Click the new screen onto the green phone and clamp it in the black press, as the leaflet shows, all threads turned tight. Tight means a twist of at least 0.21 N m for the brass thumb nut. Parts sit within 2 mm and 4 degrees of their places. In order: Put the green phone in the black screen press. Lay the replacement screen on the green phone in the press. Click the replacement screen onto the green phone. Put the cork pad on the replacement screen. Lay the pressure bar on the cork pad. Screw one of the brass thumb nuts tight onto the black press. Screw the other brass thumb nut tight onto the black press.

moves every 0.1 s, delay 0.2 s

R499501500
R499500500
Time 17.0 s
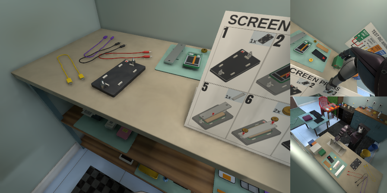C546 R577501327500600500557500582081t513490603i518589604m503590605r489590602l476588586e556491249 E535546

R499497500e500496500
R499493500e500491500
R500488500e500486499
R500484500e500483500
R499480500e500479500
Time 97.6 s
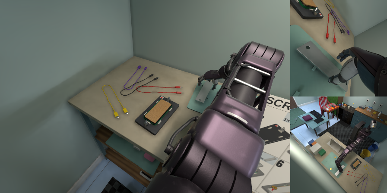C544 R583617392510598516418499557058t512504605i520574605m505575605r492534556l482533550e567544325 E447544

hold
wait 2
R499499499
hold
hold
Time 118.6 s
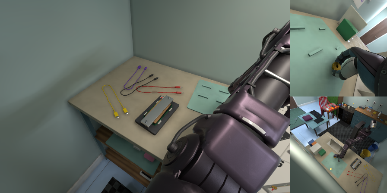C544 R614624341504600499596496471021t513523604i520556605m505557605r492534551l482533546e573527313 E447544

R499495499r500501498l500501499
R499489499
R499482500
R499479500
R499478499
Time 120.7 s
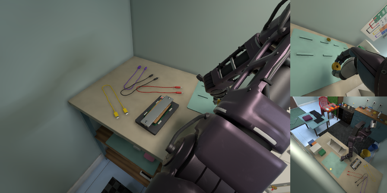C544 R580608355509599514592486537021t513523604i520556605m505557605r491535547l482535543e567511308 E447544

R449498516497467499500
R450499514496468499500e493498505
R451499513495468499500e491498507
R452500513494467499500e489497508
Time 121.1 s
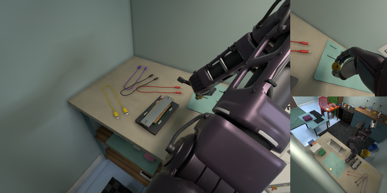C544 R559606362505599515567485573021t513523604i520556605m505557605r491535547l482535543e566511309 E447544

R452500513493467499500
R454503513493468499500
R459506511494472499500
R473513507497482500500
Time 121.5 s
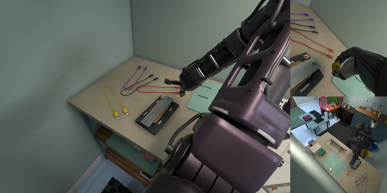C544 R541606367501600509530491595021t513523604i520556605m505557605r491535547l482535543e561511312 E447544

R487518503499491501500
R497515501
hold
hold
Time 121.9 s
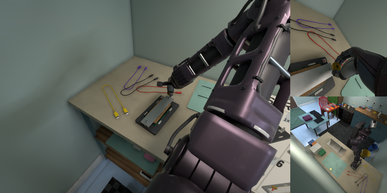C544 R529610369500600504503496600021t513523604i520556605m505557605r491535547l482535543e560514317 E447544

R499501499
hold
hold
hold
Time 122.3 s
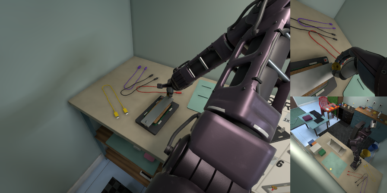C544 R529612370500600504503496600021t513523604i520556605m505557605r491535547l482535543e560516318 E447544

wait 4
R500504499499500499500
R500508500
R499509500
R499507500
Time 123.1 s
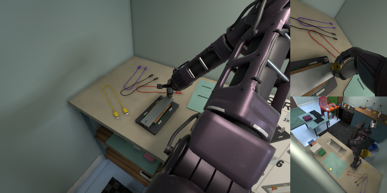C544 R529613370500600503503497600021t513523604i520556605m505557605r491535547l482535543e560517318 E447544

hold
hold
R499501499500512500500e494501505
R499501499500524500500
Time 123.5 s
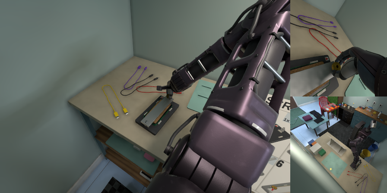C544 R529615370501600503503497600021t513523604i520556605m505557605r491535547l482535543e561519319 E447544

R499502499500531500500
R499501500500533500500e491511512
R499501500500533500500t504516495m499492497r500501500
R499501500500533499500
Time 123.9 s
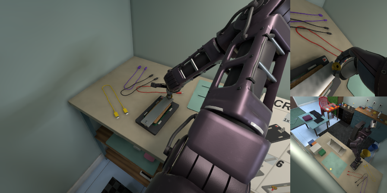C544 R529615370501600503533497594021t512523604i520556605m505557605r491535547l482535543e558520322 E447544

R499501500500532499500e490514513
R499501499500530500500e482505513
R499501499500520500500
hold
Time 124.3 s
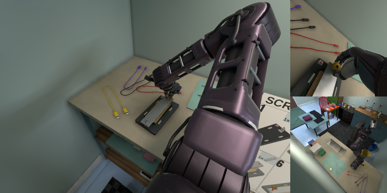C544 R529615370503600502570497571020t513523604i520556605m504556605r491536547l482535543e555526327 E447544

hold
hold
R500501500t501508498i499496499m500496499
R501500500499500501500t499500500i500499500m500499500
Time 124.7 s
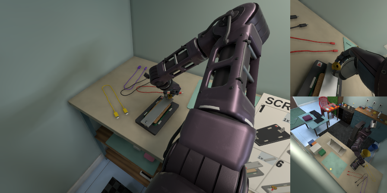C544 R529615370503600502578497562020t513523604i520556605m504556605r491536547l482535543e552526329 E447544

Rt500498500i500502500m500502500
R499500499500500501500t500496500i500504500m500505500e497495499
R493500494t500494500i500507500m500507500r500500501l500500501e490492501
R488500489500498500500t500494500r500500503l501498503e486489501
R494501483t500496500m501503500r500498505l500499503e491489498
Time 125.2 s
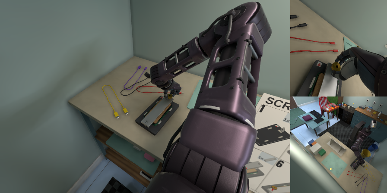C544 R529615370502600501578498562025t513520604i520558605m504558605r491536547l482535543e552526329 E447544

R504501481500497500500m501499500r500499503l501498505e499488494
R514501486m501496500r500498505
R518501496500498500500i497489499l501499503
R519501513500498500500i498491499
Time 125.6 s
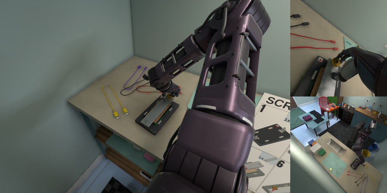C544 R528614365502600501577498564041t513515604i522572606m505565605r491535551l482534546e548521328 E447544

R515501525500497500500i499498500r500500502l500500501
R504501524i500501500l500500501
R492500517500498500500
R486500515500498500500i501501500
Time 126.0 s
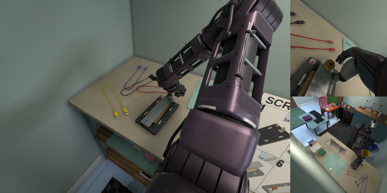C544 R535615369502600501575498566035t513515604i519561605m505563605r492534555l482533549e551520326 E447544

R485500517500498500500t508505501m500501500
R479500510501498500500t511509501e491506507
R473501498501498500500t511515501
R476501485501498500500t504509500
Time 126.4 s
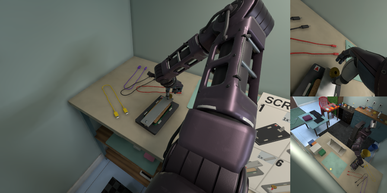C544 R531615375502600500573499568046t506504604i520563605m505563605r492534556l482533550e550523329 E447544

R485500479500498500500t499501500
R500501479500498500500
R511501481500498500500t497497500m500499500
R518501480499498500500m498494499
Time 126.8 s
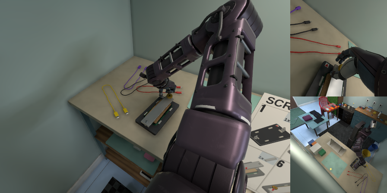C544 R523614371502600501571498570033t515518605i520563605m505565605r492534556l482533550e547524330 E447544

R518501479499498500500m497489498
R519501486499498500500i498495500m498489498
R519501498i497490500
R517500516500498500500i498491500m501501501
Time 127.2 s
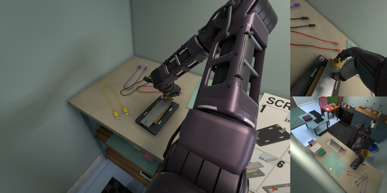C544 R528615365502600501568498573041t513515605i522572605m505566605r492534556l482533550e550520326 E447544

R512501526500498500500i499498500
R501501524500498500500i500501500
R490501516500498500500m500501500
R484500513501498500500t503502500
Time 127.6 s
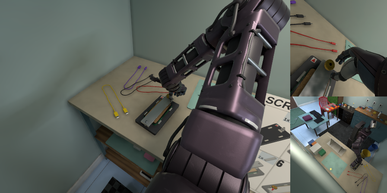C544 R535615369501600501566498575035t512515605i519562605m505562605r492534556l482533550e552519325 E447544

R483500514501498500500t508504500
R477500507501498500500t512508500
R473500496501498500500t513513500
R478501483500498500500t506509500
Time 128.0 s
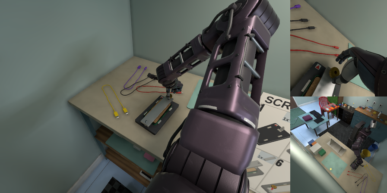C544 R531615375501600501564499577046t504505604i520564605m505563605r492534556l482533550e551523328 E447544

R488501478500498500500t499501500
R502501480500498500500
R513501483500498500500
R520501481500498500500
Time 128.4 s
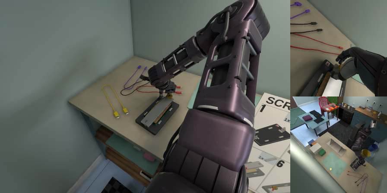C544 R523615371501600501562498578034t516517604i520564605m505564606r492534556l482533550e550524329 E447544

R521501481t499499500m498491498
R520501488499499500500m498489498e503487491
R518501501499498500500i498490499m499495499
R515500517i499492499m500500501
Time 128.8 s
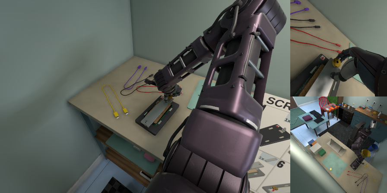C544 R529615365501600502559498580041t513516604i522572606m505566606r492534556l482533550e553520325 E447544

R509501527500498500500i500498500m501502501
R498501524500498500500i500501500
R488501515500497500500
R483500512
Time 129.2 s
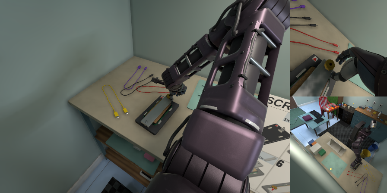C544 R535615370501600501557499582034t513515604i520562605m505562605r492534556l482533550e553519324 E447544

R481500513501498500500t508504501
R476500504501498500500t512508501e492505507
R474501492t513514501
R480501480500498500500t505509500
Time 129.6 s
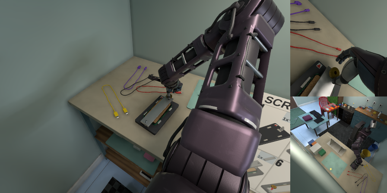C544 R530615375501600501555499584046t505505604i520563605m506563606r492534556l482533550e552522327 E447544

R491500477500498500500t499502500
R505500480500498500500t497498500
R515501485500498500500
R521502484500498500500t498498500m498495499
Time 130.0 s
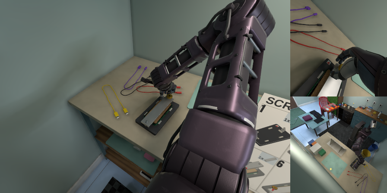C544 R523615370501600501552498585034t516517605i520563605m506564606r492534556l482533550e551522328 E447544

R522501484500498500500m497490498
R521501490499498500500m498489498
R518501500i498490500
R512501505i499491500m500501500
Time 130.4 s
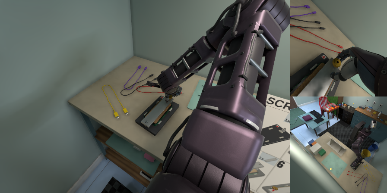C544 R529615365501600502549498587041t513515605i522572605m506566606r492534556l482533550e553519324 E447544

Ri500498500
Ri500501500
hold
hold
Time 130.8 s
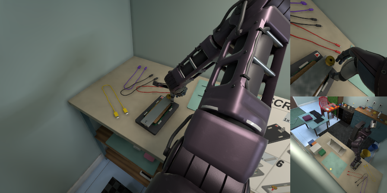C544 R535615366501600501548499588034t513515605i520561605m505562605r492534556l482533550e555517322 E447544

R500500513500499500500e495500503
R500500525e493502506
R494500524500498500500
R486501514
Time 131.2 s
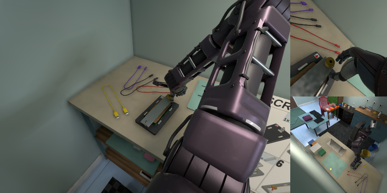C544 R535615369501600501548499588036t512515605i520563605m505563605r492534556l482533550e554517323 E447544

R482500510501498500500
R480500510t508505500
R476500502501499500500t512509500
R475500490501499500500t513514500
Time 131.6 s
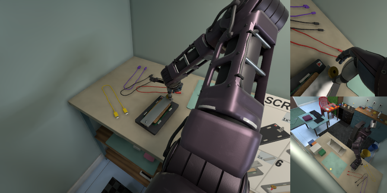C544 R530615375501600501546499589044t503506604i520563605m505563605r492534556l482533550e552520326 E447544

R482502479t505509499e496499501
R493501476500499500500t499501500
R506501481500498500500t497498500
R516500486
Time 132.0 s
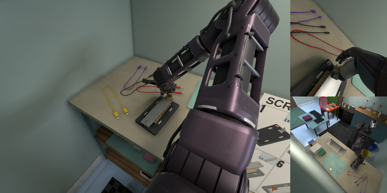C544 R523615370501600502545498590033t516518604i520563605m505563605r492534556l482533550e551521327 E447544

R523501486
R524501486499499500500t499499500m498490499
R521501493m499489499
R518501504500499500500i498490499m500495499
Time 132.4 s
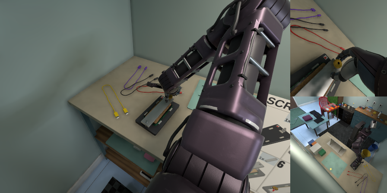C544 R529615366501600502543498590042t513516604i522571606m506569606r492534556l482533550e553518324 E447544

R511501520500499500500i499491499m500501500
R504501529i500498500e493502506
R493501523500499499500e490503508
R485500512500498499500i500502500e492503507
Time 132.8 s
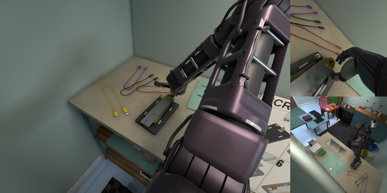C544 R535615370501600501541499591034t513515604i520562605m505562605r492534556l482533550e555517322 E447544

R481500508501498500500i500502500e494505507
R480500509t508504501i500501500
R476500500501499501500t512508501
R475500488500499500500t513513501
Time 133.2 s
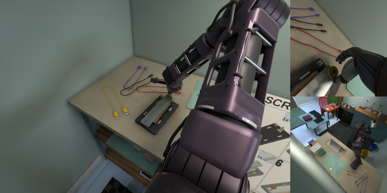C544 R530616375501600501539499592044t503507603i520563605m505564605r492534556l482533550e551519325 E447544

R483501478500499500500t506509500
R495500476500499500500t499501500
R508500482500498500500
R517501488t497498500
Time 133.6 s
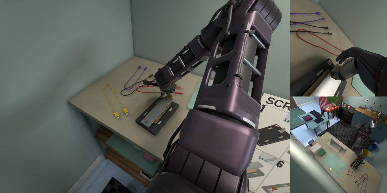C544 R523615370501600501538498593034t516517605i520564605m505564605r492534556l482533550e550520326 E447544

R523502488500499500500m498495499e506490490
R524501487t499499500m498490499
R522501494499499500500m499489498
R518501505i498490500m500495499
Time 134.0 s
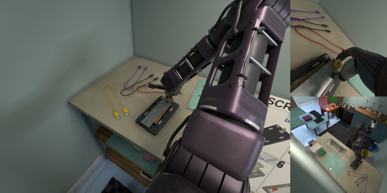C544 R529615366501600502535498594042t513515605i522571605m505569606r492534556l482533550e553517323 E447544

R510501521500499500500i499491500m500501500
R501501529500499499500i500498500
R491501523500499499500
R484500511500499500500i500502500
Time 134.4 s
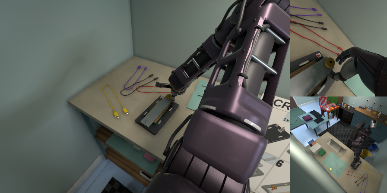C544 R535616370500600501534499594034t513515605i520562605m505562605r492534556l482533550e554516322 E447544

R481500507501498500500
R479500507t508504500e491503507
R476500498501499500500t512508500e491501505
R476500486501499500500t513513500
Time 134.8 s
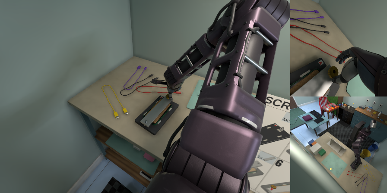C544 R530616375501600501532499595044t503507604i520563605m505563605r492534556l482533550e551518325 E447544

R485501477t506510500
R496500476500499501500t500502500
R509500482500499501500t497498500
R518501489500498500500
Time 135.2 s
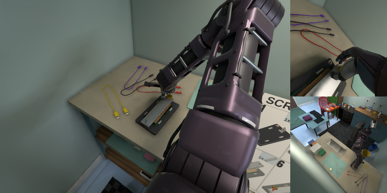C544 R523615369501600502530498595033t516518604i520563605m505563605r492534556l482533550e550518326 E447544

R524502490t498498500m499495499
R525501490499499500500m498490498
R522501496m499489498
R517501506499499500500i498490499m499495499
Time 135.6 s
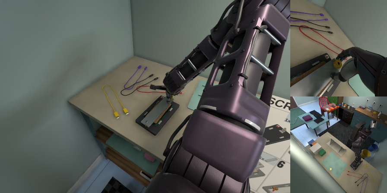C544 R529615366501600502528497596042t513515604i522571606m506569606r492534556l482533550e553516322 E447544

R508501521i499491499m500500501e494500504
R500501529500498499500i500498500m500502501e488502509
R490501522i500501500e487503510
R483500510
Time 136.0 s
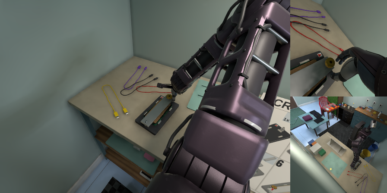C544 R535615370500600501527499596034t513515604i520562605m505562605r492534556l482533550e555515321 E447544

R480500505501499500500m500501500
R478500506501498501500t508504501
R476500497t511508501
R477501485500499500500t512514501
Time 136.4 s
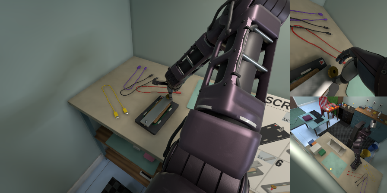C544 R529616375501600501525498597044t504506604i520563605m505563605r492534556l482533550e550517325 E447544

R487502475500499500500t505509500e500497498
R498500475t500502500
R511500483500499500500t497498500
R519501490
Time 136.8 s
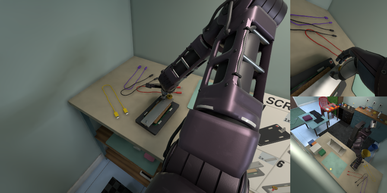C544 R523616369501600502523498597034t516517605i520563605m505564605r492534556l482533550e550517325 E447544

R525502492499499500500m499495499
R526501491499499500500m498490499
R523501497500499500500m498489498
R517501506500499500500i498490500
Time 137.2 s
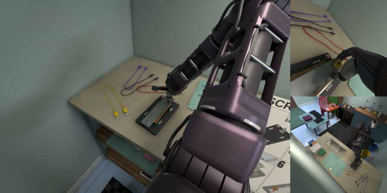C544 R530615366500600502521498598042t513515605i522570605m506569606r492534556l482533550e553515322 E447544

R509501508i499491500m500500499
Ri500498501m501502501
Ri500501500
hold
